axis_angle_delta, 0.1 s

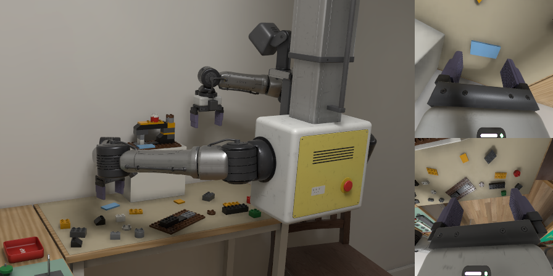R 528 37 311, 0 0 -100, 0 -100 0, 94. L 616 381 56, -1 0 -100, -33 94 0, 76. Base. Camera -1098 1057 734, 82 -52 -24, -52 -85 5

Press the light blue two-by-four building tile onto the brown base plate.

right position: 0.0 0.0 0.0
left position: 0.2 0.1 -0.8; rotation: 0.26 -0.30 -0.92 1.0
base: 0.0 0.0 0.0
